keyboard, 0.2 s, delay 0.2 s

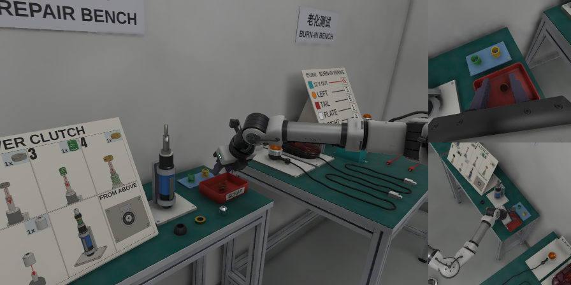R 42 380 829, -33 77 54, 85 -1 53, 38. Camera 1204, 1 33 94, 100 -4 0

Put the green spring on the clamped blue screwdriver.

> a36 f2 w16 i1 e1 j1 x3
